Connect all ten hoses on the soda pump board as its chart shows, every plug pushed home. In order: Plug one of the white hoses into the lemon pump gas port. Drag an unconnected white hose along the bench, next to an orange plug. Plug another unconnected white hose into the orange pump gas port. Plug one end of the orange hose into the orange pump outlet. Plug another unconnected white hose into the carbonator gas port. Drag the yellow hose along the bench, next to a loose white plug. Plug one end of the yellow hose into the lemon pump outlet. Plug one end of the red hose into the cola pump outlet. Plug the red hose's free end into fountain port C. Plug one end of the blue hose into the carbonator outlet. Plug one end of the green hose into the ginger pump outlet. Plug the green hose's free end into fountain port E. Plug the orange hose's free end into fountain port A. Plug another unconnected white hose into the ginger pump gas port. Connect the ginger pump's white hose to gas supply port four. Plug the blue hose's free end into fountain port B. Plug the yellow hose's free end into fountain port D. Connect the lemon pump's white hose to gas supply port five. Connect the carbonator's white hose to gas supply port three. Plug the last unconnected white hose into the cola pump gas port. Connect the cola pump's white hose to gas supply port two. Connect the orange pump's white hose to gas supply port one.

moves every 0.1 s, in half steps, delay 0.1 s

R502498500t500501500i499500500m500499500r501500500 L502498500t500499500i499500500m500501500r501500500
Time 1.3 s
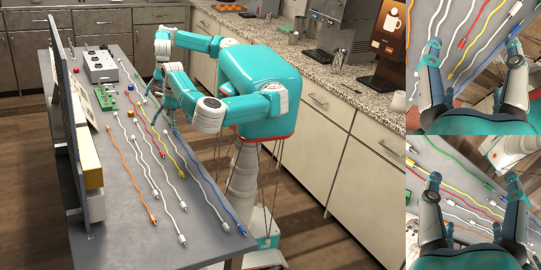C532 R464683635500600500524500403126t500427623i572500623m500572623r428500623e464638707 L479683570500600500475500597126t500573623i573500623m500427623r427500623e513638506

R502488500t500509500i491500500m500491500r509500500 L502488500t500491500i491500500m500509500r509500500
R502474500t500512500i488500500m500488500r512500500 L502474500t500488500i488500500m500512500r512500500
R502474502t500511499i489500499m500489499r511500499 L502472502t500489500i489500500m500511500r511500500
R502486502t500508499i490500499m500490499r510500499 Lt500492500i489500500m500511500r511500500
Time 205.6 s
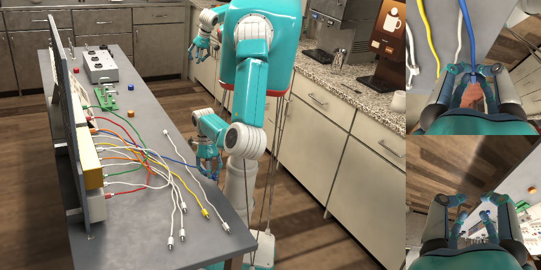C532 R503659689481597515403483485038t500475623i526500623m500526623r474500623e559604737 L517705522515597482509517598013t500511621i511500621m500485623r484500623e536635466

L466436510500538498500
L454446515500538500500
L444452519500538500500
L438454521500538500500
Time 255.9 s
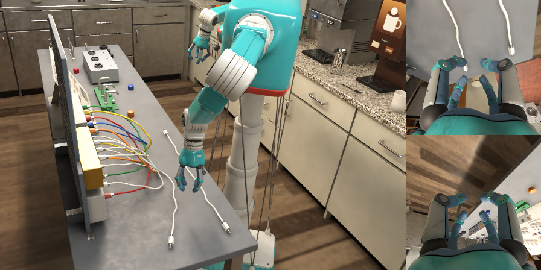C532 R502659689481597515403483485038t500475623i526500623m500526623r474500623e559604737 L501688479497597475575518564037t500525623i526500624m500475623r475500623e520581448

L572532479500464500500
L574532477500464500500e516514498
L572532477500464500500
L564528479500466500500
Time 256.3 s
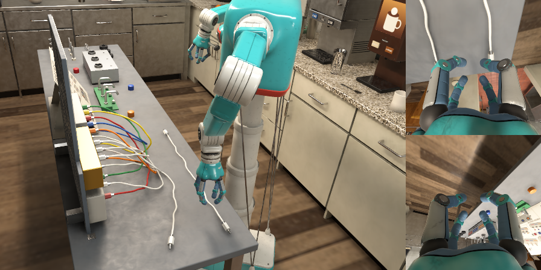C532 R503659689481597515403483485038t500475623i526500623m500526623r474500623e559604737 L517696474504597476555518582037t500525623i526500624m500475623r475500623e524583447

L554524483502472500500
L540518488502480500500
L528510492500486500500
L514504496
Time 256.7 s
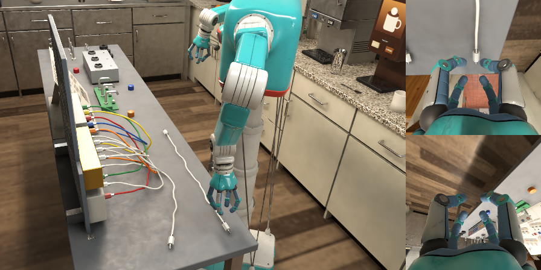C532 R503659689481597515403483485038t500475623i526500623m500526623r474500623e559604737 L528701470509597478537517591037t500525623i526500624m500475623r475500623e528586446

L504500500
hold
hold
L500514502
L500530502
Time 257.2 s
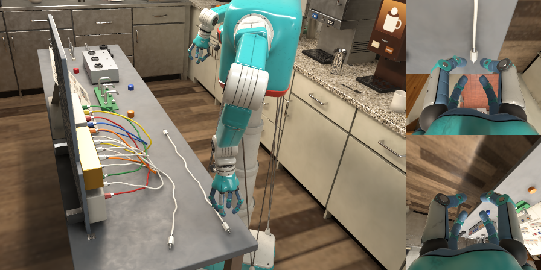C532 R502659689481597515403483485038t500475623i526500623m500526623r474500623e559604737 L529701470509597478537517591037t500525623i526500624m500475623r475500623e528586446

L500544502
L502550502
L502544502
L500532500
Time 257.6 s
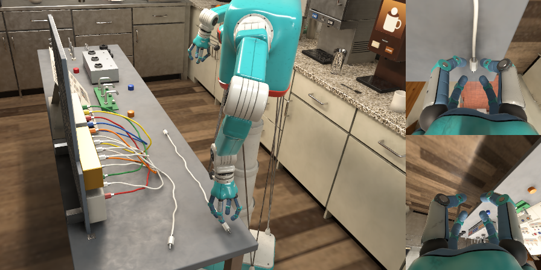C532 R502659689481597515403483485038t500475623i526500623m500526623r474500623e559604737 L529711471509597478537517591037t500525623i526500624m500475623r475500623e530595447

L500524500
L500520500
L500512500
Lt500497501i497500501m500504500r504500500
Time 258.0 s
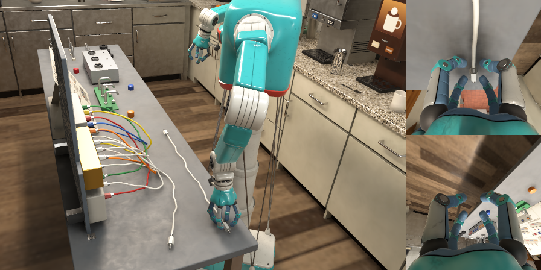C532 R503659689481597515403483485038t500475623i526500623m500526623r474500623e559604737 L529716471509597478537517591035t500524622i524500623m500475623r475500623e531601448

Li496500501m500505500r505500500
Lt500497501m500505500r505500500
Lt500497501i496500501m500505500r505500500
Lt500497501i496500501m500505500r505500500
